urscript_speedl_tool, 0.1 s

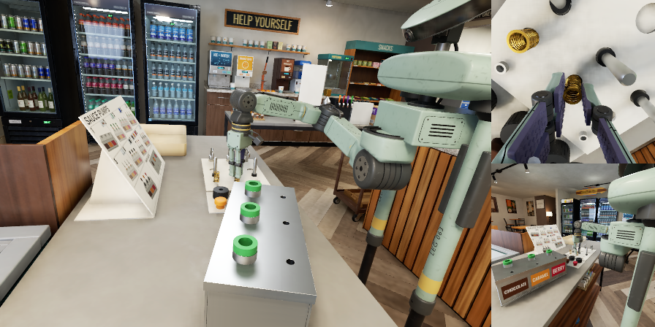R -1 349 893, 0 100 0, 52 0 85, 18. Base. Camera 397, 3 34 94, 100 -8 0

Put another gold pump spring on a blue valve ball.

speedl(in_tool([0.000, 0.000, 0.000, 0.00, 0.00, 0.00]), a=5)
rq_move(233)
set_base([0.000, 0.000, 0.00])
